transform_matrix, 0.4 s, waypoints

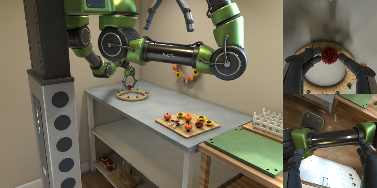R 173 -373 1351, -1 1 -100, 48 -88 -1, 126, tips 0 -75 146, 12 74 147, -12 74 147. L 650 608 855, 0 0 -100, 97 -26 0, 39, tips 0 29 145, 12 -27 147, -12 -27 147. Base. Camera -362 -985 1371, 55 78 -30, 82 -58 1
right matrix: 0.878 0.479 -0.005 0.173 0.479 -0.878 0.009 -0.373 0.000 -0.010 -1.000 1.351; gripper: 0.126; thumb: 0.000 -0.075 0.146; index: 0.012 0.074 0.147; middle: -0.012 0.074 0.147
left matrix: 0.255 0.967 0.000 0.650 0.967 -0.255 0.003 0.608 0.003 -0.001 -1.000 0.855; gripper: 0.039; thumb: 0.000 0.029 0.145; index: 0.012 -0.027 0.147; middle: -0.012 -0.027 0.147
base: 0.000 0.000 0.000

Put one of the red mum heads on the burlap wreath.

right matrix: 0.874 0.487 -0.004 0.173 0.487 -0.873 0.009 -0.374 0.001 -0.010 -1.000 1.351
left matrix: 0.255 0.967 0.000 0.650 0.967 -0.255 0.003 0.607 0.003 -0.001 -1.000 0.855; gripper: 0.041; thumb: 0.000 0.031 0.145; index: 0.012 -0.029 0.147; middle: -0.012 -0.029 0.147
base: -0.001 0.000 0.000
